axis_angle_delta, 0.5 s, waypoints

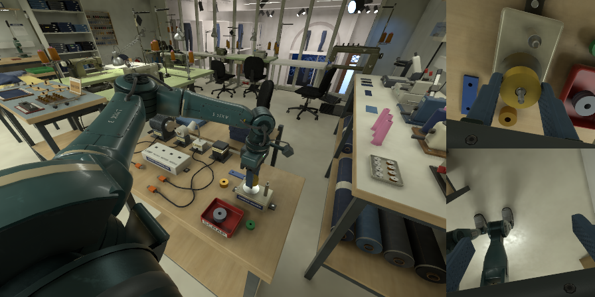R 378 -332 181, 0 0 -100, 0 -100 0, 110. L 466 263 91, -1 1 -100, -98 -18 1, 41. Base. Head 42 35. Camera 95 59 501, 61 55 -57, 67 -74 0

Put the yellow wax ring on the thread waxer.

right position: 0.0 0.0 0.0
left position: -0.1 0.0 -2.9; rotation: -0.27 -0.93 0.26 0.2; gripper: 3.6
